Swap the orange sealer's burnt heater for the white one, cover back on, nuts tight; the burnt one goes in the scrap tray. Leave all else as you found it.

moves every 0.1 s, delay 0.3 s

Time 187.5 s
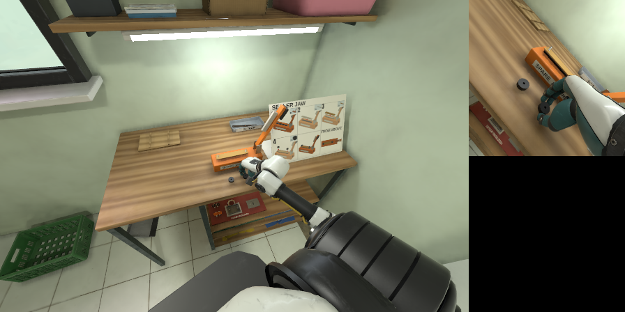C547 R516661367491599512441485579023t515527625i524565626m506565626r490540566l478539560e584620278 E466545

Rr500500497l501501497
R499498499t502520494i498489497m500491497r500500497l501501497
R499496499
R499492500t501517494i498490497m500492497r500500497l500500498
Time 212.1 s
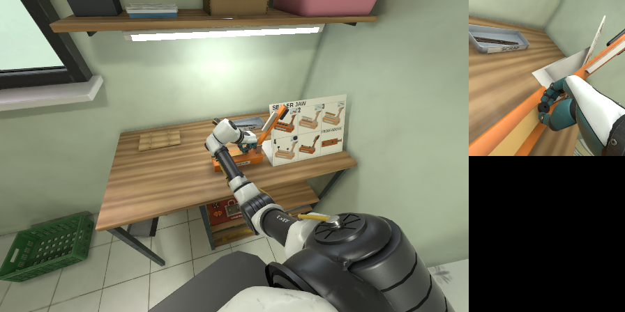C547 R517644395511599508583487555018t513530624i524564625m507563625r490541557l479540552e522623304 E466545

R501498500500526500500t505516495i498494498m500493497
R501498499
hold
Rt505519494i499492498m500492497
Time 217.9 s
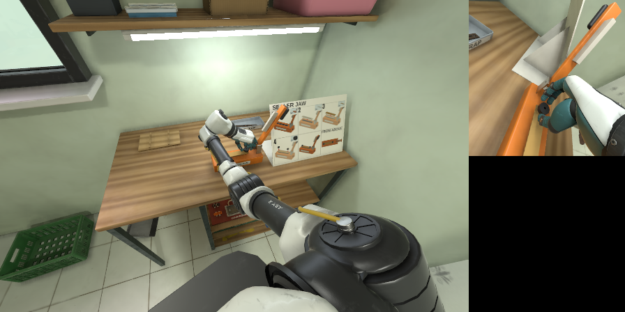C547 R518643395514599504595485526027t514525624i524568625m506568625r490543556l478542551e512611313 E466545

R502498498501441500500l500499504
R502498498501441500500r500500503
R501498498501444500500m500501500r500500502l500500502
R500499499500448501500r500500502
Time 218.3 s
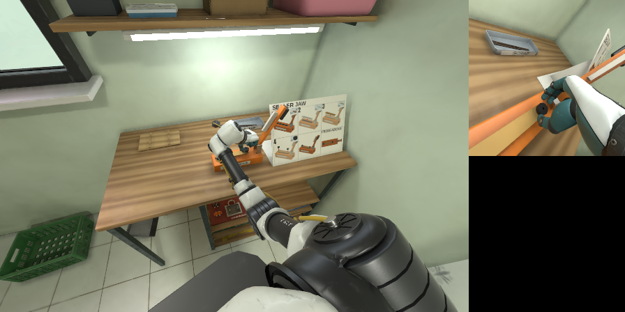C547 R518643395508599511556486582030t515524624i524570625m506569625r490540561l479540555e526625301 E466545

R500501499499453501500r500500502
R501502499499455501500r500500502l500500502
R501503500500462501500r500500502
R501500500500477502500l501500501
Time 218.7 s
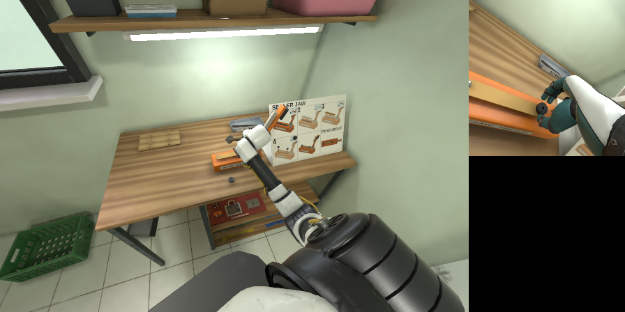C547 R517643395498599515483485597031t515524624i524570625m506570625r490540564l478540558e554626297 E466545

hold
hold
Rt500501501i500497500m500497500
R500499500500501500500t500504501i500494500m500495500
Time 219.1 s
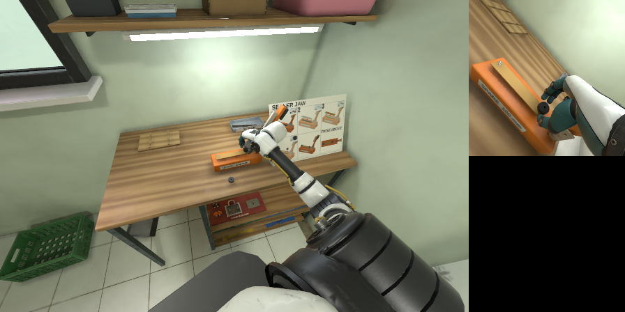C547 R517644395492599513443485581031t515524624i524570625m506570625r490540566l479540559e572616300 E466545

R500499500500502500500m500495500
R500499499500502500500t500505500i500496500m500495500
R500498499500502500500t501507498i499497499m500497499
R499498499500504500500t501513496i499494498m500495498r500500497l500500497
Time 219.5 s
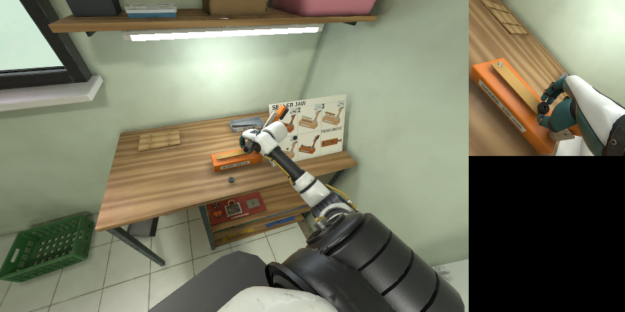C547 R517644395491599512444485582025t515526625i524566626m506567625r490540566l479540559e573616300 E466545

R499498499500518500500t501515495i498492497m500494497
R498498499500533500500r500500497
R498498499500543499500t502516495i498491497m499493497r500500497l501500498
R498498499500547499500t502518494i499490497m499492497l501501498
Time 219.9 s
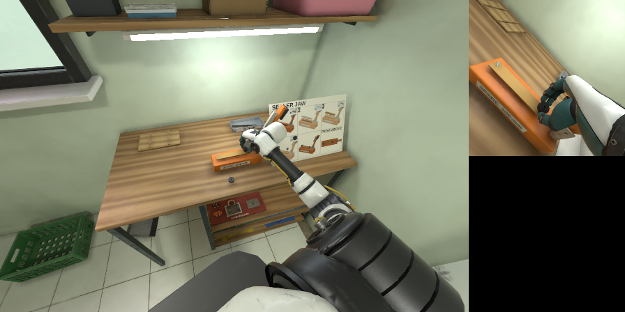C547 R517644395492599512449485585020t515529624i524564625m506564625r490540564l479540558e572616300 E466545

R498498500500550499500t503520494i499489497m499491497r500500497l501501498
R498498500500556499500i498489497m500492497r500500497l500500498
R498498500500560499500l500500498
R498498500500560499500i498491497r500501497l500500498
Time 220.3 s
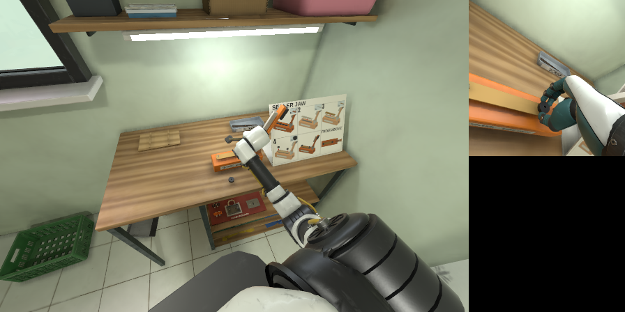C547 R517644395500599514505486599019t514530624i524564625m506563624r490540561l479540555e553627296 E466545

R499498501500557498500
R499498501500553498500t503518495m500494498l500501498
R499498500500545499500i498492498r499501499
R500498500500539499500t505517495i498493498
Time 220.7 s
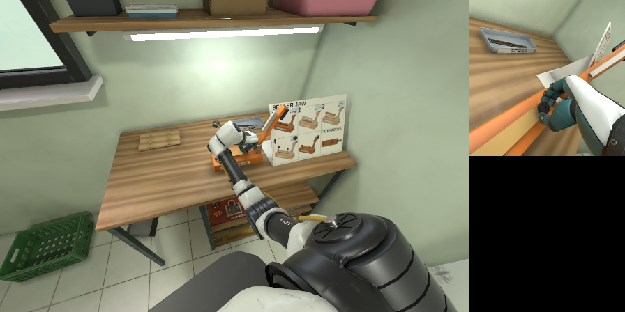C547 R518644395510599509575487564018t514529624i524563625m506563624r490541558l479540553e525625301 E466545

R500498500500533500500r499502499
R501498499500520500500t505515496
R501498499500508500500m500494498
hold
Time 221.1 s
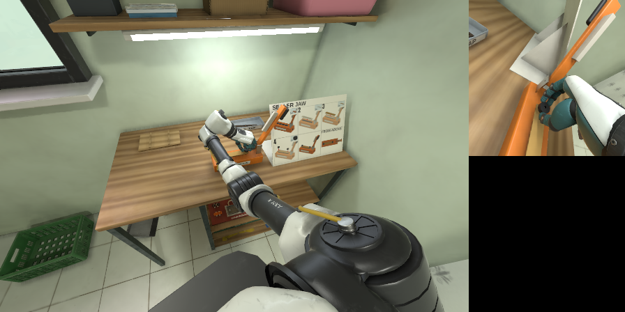C547 R517644395515599501598485509019t513529624i524563625m506563625r490542556l478541551e511610314 E466545

Rt504514496i499493498
Rt503510498i499495499m500496499
R500498499500499500500t500502500i500499500m500499500
R500497499500495500500t500499500i500502500m500502500
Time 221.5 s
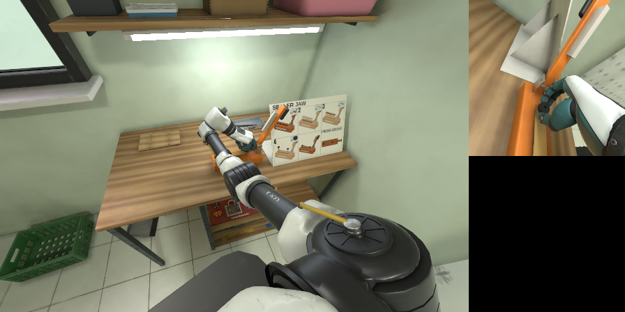C547 R517644395515599499599485497019t514529624i523563625m506563625r490543556l478541551e509604319 E466545

R500496499500482500500t500497500i500504500m500504500
R500495498500470500500t500496500i500505500m500505500
R500495497501463500500
R501495497501457500500r500499501l500500501
R501496497500452500500t501499500i500501500m500501500r500498504l500499503
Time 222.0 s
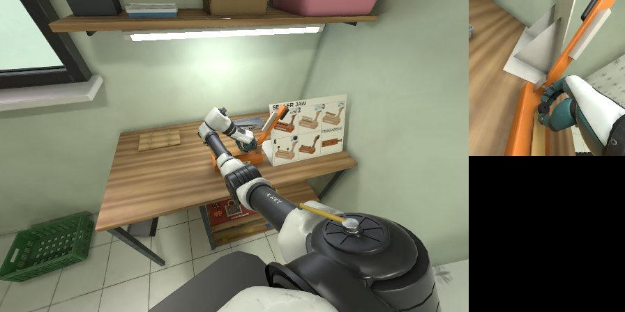C547 R518644395515599501599485508024t513526624i524565625m506566625r490543556l478541551e510607316 E466545

R501497497500446500500m500501500r500499503
R502498498501441500500i500501500r500499506l501498505
R502498498501441500500t501500500l500500503
R501498498501445500500r500500504l500500503
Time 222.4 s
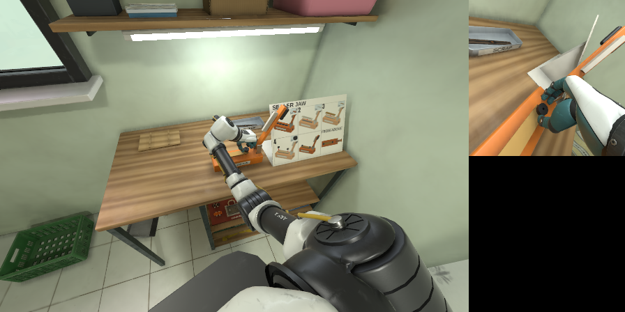C547 R518643395511599509577486562030t513524625i524569626m506569625r490542557l478541552e521623304 E466545

R500499499500449501500r500500502l500500502
R500501499499452501500r500500502
R500502499499455501500l501500501
R500502499500462501500r500500502l501500501
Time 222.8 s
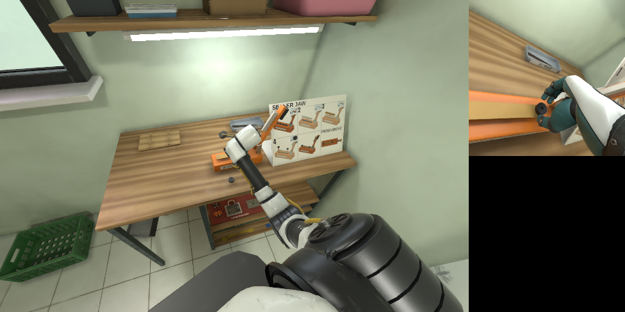C547 R518643395502599515509485598031t515524624i524570626m506570626r490541563l478540557e547628296 E466545

R501500500500477502500
Rr500499501
Rl500499501
hold
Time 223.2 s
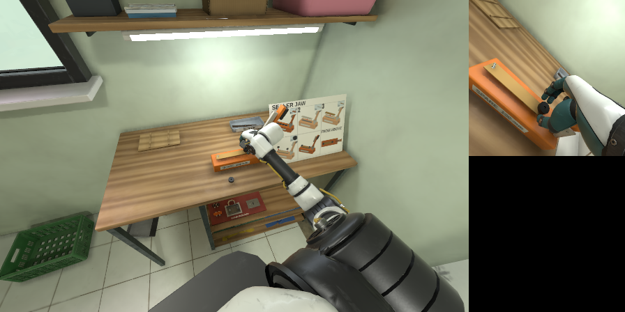C547 R517644395494599513449486585031t515524624i524570626m506570626r490541565l478540558e570618299 E466545

Rt500505500i500494500m500495500
R500499499500501500500
Rt500505500i500494500m500495500
R499499499500502500500t500504499i500498499m500498499
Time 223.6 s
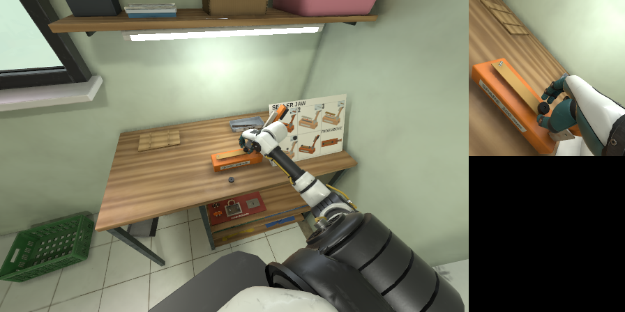C547 R517644395491599512444485581031t515524624i524570626m506570626r490540566l478539559e573616300 E466545

Rt501511497i499495498m500495498r500501498l501501498
R499498499500502499500t502517495i499492498m500493497r500500497
R499498499500507499500t502518495i499491498m500492497l501501497
R499498499500521500500t502518494i499490497m500492497r500500497
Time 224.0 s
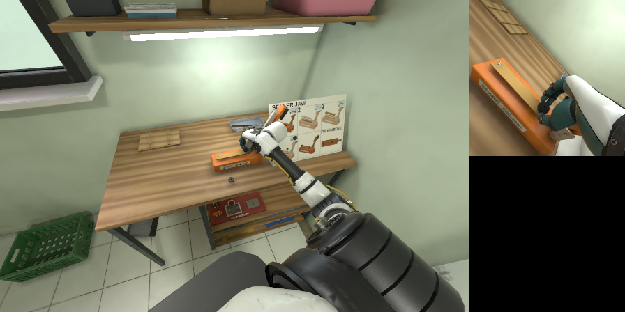C547 R517644395491599512445485582022t515528625i524565626m506565626r490540566l478539560e573616300 E466545

R499498499500534500500t502520494i498490497m499491497r500500497l501500498
R498498499501543500500i498489497r500500497l500500498
R498498500501548499500r500500497l500500498
R498498500500552499500t503519494i498490497m500492497l500500498
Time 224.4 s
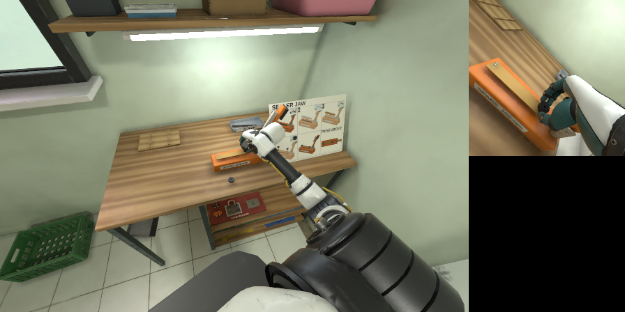C547 R517644395493599513456486588019t515530624i524564625m506564625r490540563l479540557e569619299 E466545

R498499500500556499500t503517495i498492497m500494497r500501497l500501498
R498499501500560499500t503513496i498494498m501496498l500501498
R499498501500560499500t502511497i499495499m500497499r500501498l500501498
R499498501500557499500t502513497m500496499r500501498
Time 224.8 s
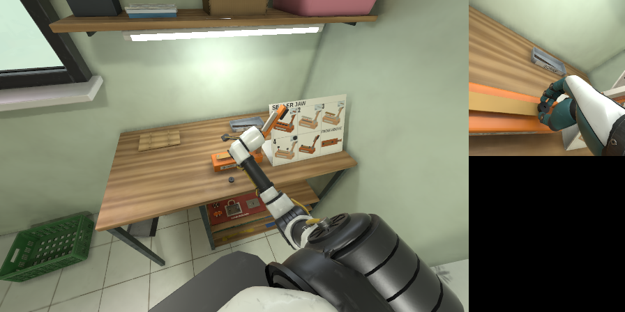C547 R517644395502599514518486597018t514529624i524563625m505563625r490540560l479540554e544629296 E466545

R499498500500550499500t503516495i499493498m500495498l500501499
R500498500500543499500t504515496i499494498r500501499
R500499500500538499500t504513497i499495498m500495498r500502499
R501498500499531499500t504512497
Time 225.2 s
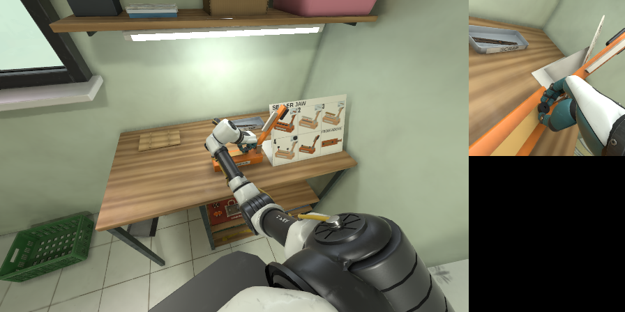C547 R518644395511599508583486553019t514529624i524563625m506563625r490541557l478541552e520621305 E466545

R501498499499517500500t504513496i499494498
R501498499500506500500t504516496i498492498m500493498
Rt504517495m500493497
Rm500492497
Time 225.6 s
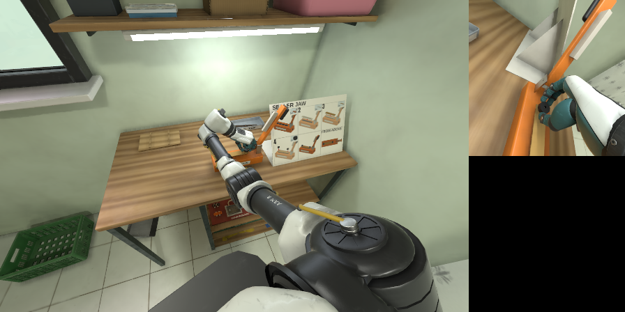C547 R517644395515599501599485503019t514529624i524563625m506564625r490543556l478542551e509606317 E466545

Rt502510498i499495499m500496499
R501498499500499500500t500501500i500499500m500499500
R501497499500492500500t500498500i500502500m500502500
R500496498500479500500t500496500i500504500m500504500
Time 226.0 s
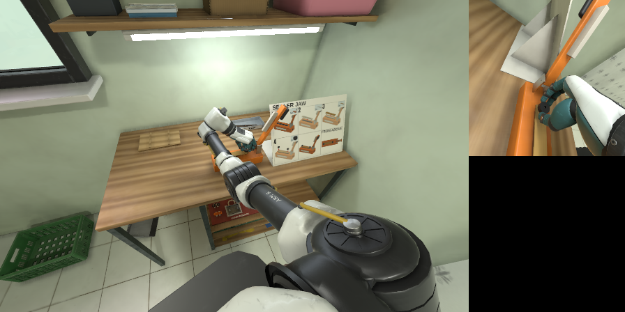C547 R517644395515599500599485498019t514529624i523564625m506563625r490543556l478542551e509604319 E466545

R500495498500468500500t500496500i500505500m500505500
R500495497500461500500
R501495497500455500500r500499502l500499501
R501496497500450500500t501500500i500501500m500501500r500496503l501498505
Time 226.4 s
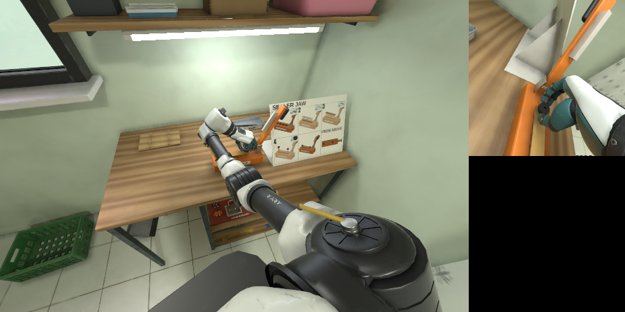C547 R518644395515599502598485511024t514526625i523565626m506566625r490543556l478542551e511609315 E466545

R501497497501445500500t501500500m500501500r500499505l500499503
R501498498501440500500t501500500i500501500r500499503l501498504
R501499498500442500500r499501505l501498503
R501499499500446501500
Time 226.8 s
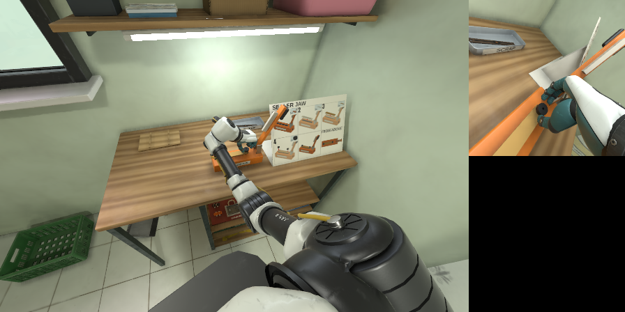C547 R518643395511599509574486565030t514524625i524569626m506569625r490542558l478541553e523623303 E466545

R501500499500450501500r500501503l500500502
R500501499500453501500r500500502
R500502499500456501500l500500501
R501501500500466502500l500500501
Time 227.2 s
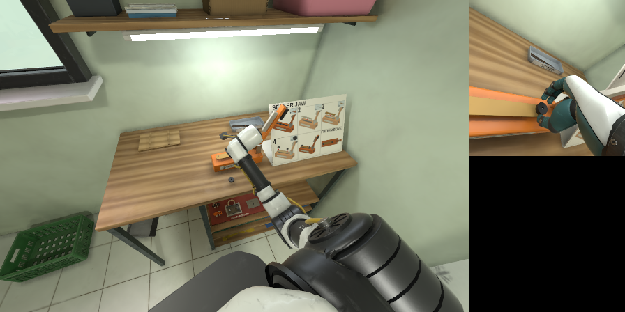C547 R518643395502599515504485599031t515524625i524570626m506570625r490541563l479538557e549628296 E466545

R501499500500482502500r500499501
hold
hold
hold
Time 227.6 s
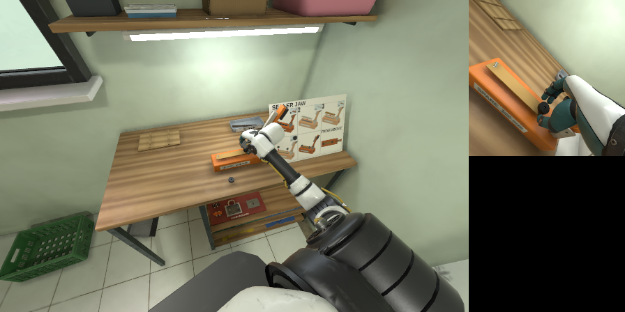C547 R517644395493599513447485584031t515524625i524570626m506570625r490541565l478538559e571617300 E466545

Rt500506500i500494500m500495500
R500499500499501500500
R500499499500502500500i500494500m500495500
R499498499500502500500t501503499i500498499m500499499
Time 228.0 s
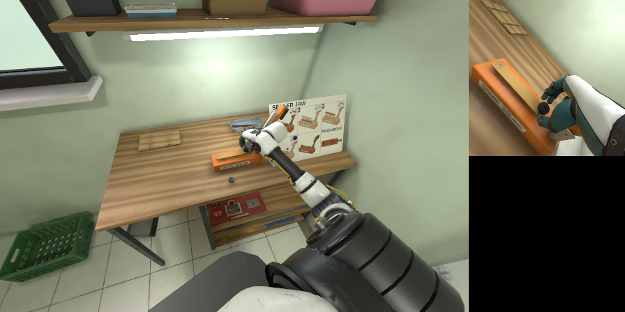C547 R517644395491599513444485581031t515524625i524570626m506570625r490540566l478539559e573616300 E466545

R499498499500502499500t501510497i499496498m500497498r500500498l501501499
R499498499500504500500t502516495i499492497m500494497r500500497l501501497
R499498499500518500500t502518494i499491497m500493497
R499498499500533500500t502518495m500493498r500500497l501500497
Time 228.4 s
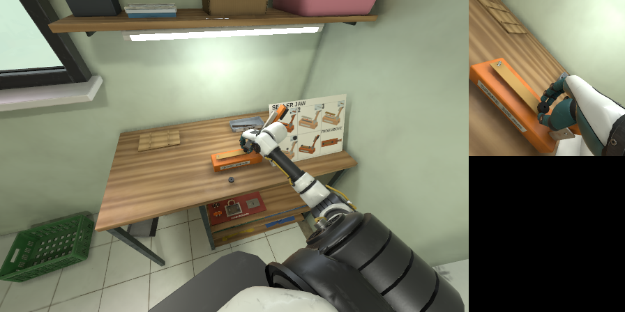C547 R517644395491599513446485582022t515528625i524565626m506565625r490540566l478539559e573616300 E466545

R498498499500543499500t502515496m500494498r500500497
R497498500501547499500t502517495i498491498m500493498l500500498
R498498500500551499500t503519494i498490497m500492497r500500497l500500498
R498498500500556499500t503520493l500501498
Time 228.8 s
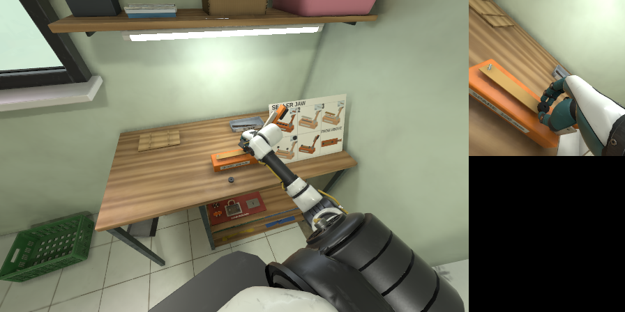C547 R517644395494599513466486593019t515530624i524564625m506564624r490540563l479540556e565621298 E466545

R498499501500561499500r500501497l500501498
R498499501500561499500m499493497l500501498
R498498501500558499500
R499498501500551499500r500501499l500501499
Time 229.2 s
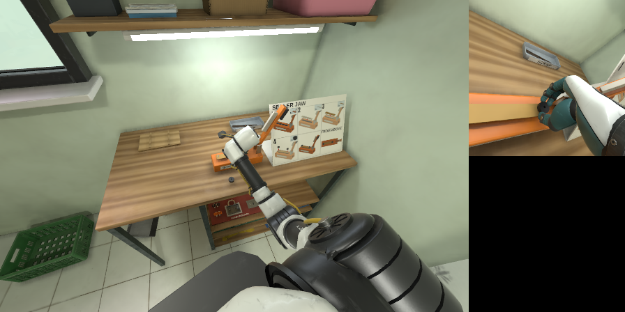C547 R518644395504599513534486593019t514529624i524563625m507563624r490540559l479540553e538629297 E466545

R500498501500543498500
R500498500500539499500
R501498500500533500500t506520494r500501499
R501498499500519500500
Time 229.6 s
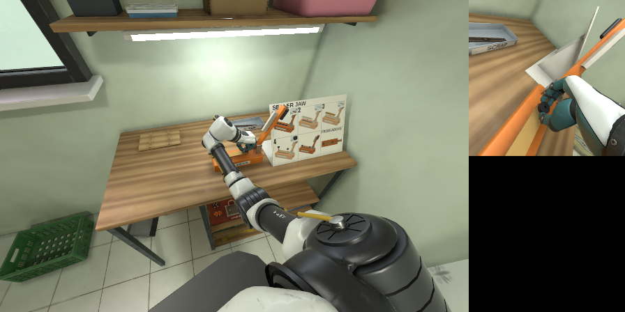C547 R517645395512599506590486540018t513530624i524563625m506563624r490541557l478541552e516618308 E466545

R501498499
hold
hold
R501498499t503512497i499494499m500495498
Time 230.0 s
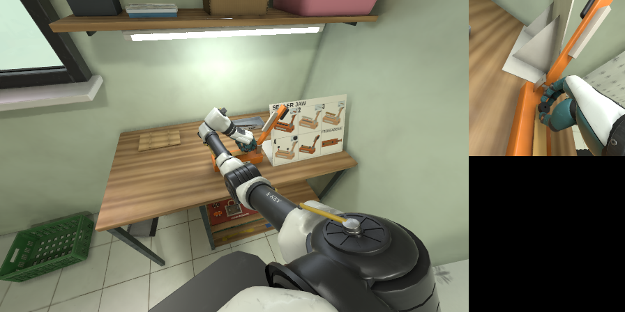C547 R517645395515599500599485499018t513530624i524563625m506564624r490542556l478542551e509604318 E466545

R501497499500496500500t500502500i500499500m500499500
R501496499500484500500t500498500i500502500m500502500
R501495498500471500500t500497500i500504500m500504500
R501494497500463500500t500497500i500504500m500504500
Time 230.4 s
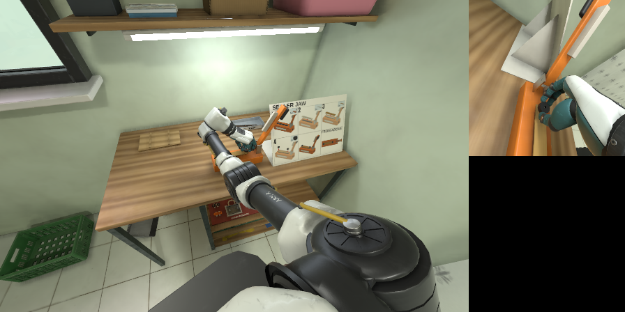C547 R517644395515599500599485498019t513530624i524564625m506564624r490542556l478542551e509604319 E466545

R501495497500456500500m500503500
R501496497500451500500m500501500
R501497497501445500500i500501500r500499502l500499501
R501497498501441500500t501499500i500501500m500501500r500499504
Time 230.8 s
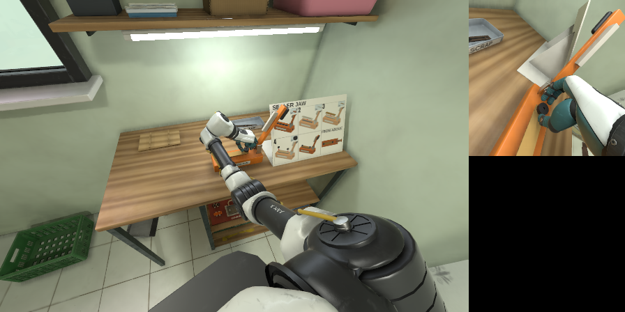C547 R518643395513599505591486538027t513525624i524568625m506568625r490542556l478542551e514615310 E466545

R501499498501441500500i500501500l501498505
R501499499501445500500i500501500r500499506l501499504
R501500499500449500500t501499500m501501501
R500501499500452501500r500499505l500500502
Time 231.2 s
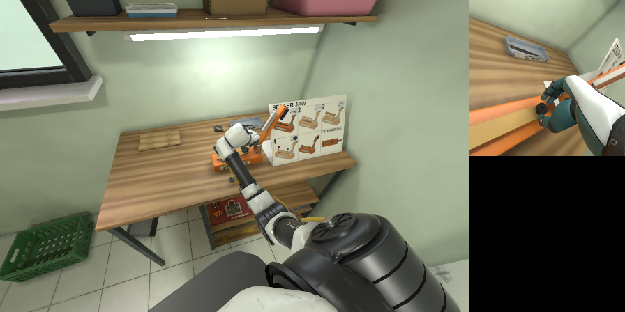C547 R518643395506599513537485592029t514525624i524569625m506569625r490541559l478541552e533628298 E466545

R500502499499455501500r500500502
R501502499499462501500r500500502l500500502
R501500500500477502500l500500502
hold
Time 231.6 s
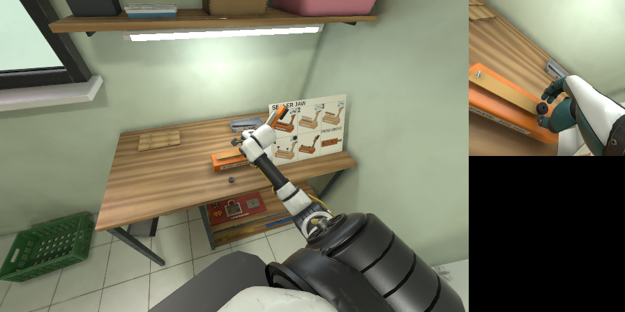C547 R517644395496599515469485594031t515523624i524569625m507570626r490540565l479540557e561624297 E466545

hold
Rl501500501
Rt500505500i499495500m500494500
R500498499500501500500
